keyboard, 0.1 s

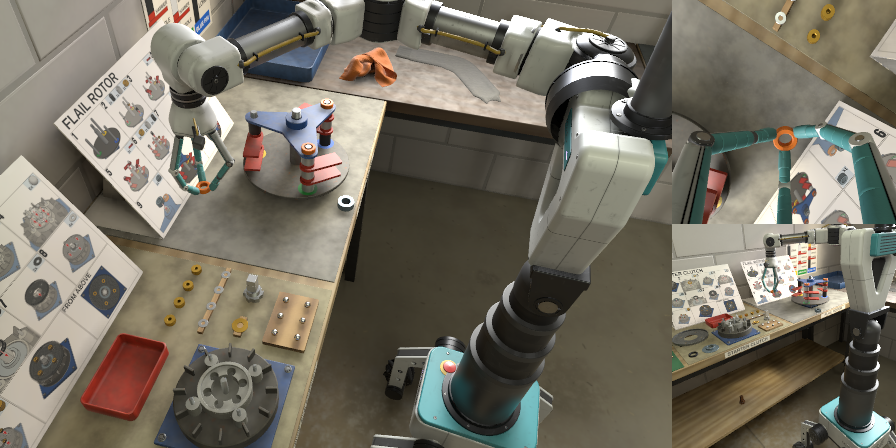R -231 720 771, -1 100 0, -98 -1 20, 22, tips 0 -16 197, 17 9 199, -14 9 198. Base. Camera 1624, 4 73 68, 100 -5 0

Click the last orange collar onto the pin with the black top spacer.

> d10 r12 w22 x1
